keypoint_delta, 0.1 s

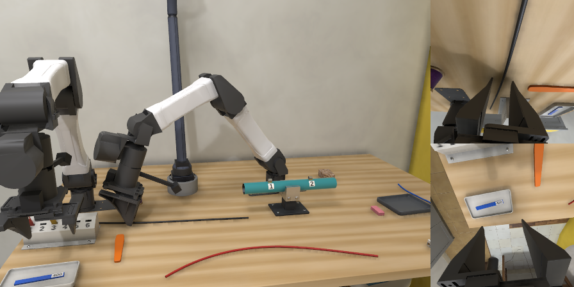R -311 333 561, 0 100 -1, 97 1 23, 75. L -222 436 793, -33 94 -6, 5 -5 -100, 37. Camera 1251, 0 28 96, 100 0 0

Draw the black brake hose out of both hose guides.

R500500500 L510483506503502510505500501
